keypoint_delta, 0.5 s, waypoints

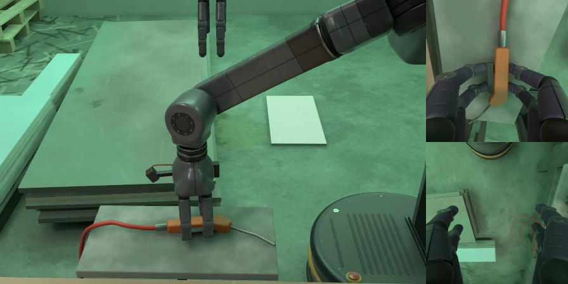R -9 441 1268, 0 100 0, -4 0 -100, 151, tips 22 -87 176, 22 87 176, -22 87 176, -22 -87 176. L -53 706 840, 0 100 0, -11 0 99, 36, tips 22 28 174, 22 -27 174, -22 -26 174, -22 28 174. Camera 724, -1 51 86, 100 2 0

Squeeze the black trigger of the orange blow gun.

R500500500 L500498500500501505501501497t500503500i500498500m500498500r500502500
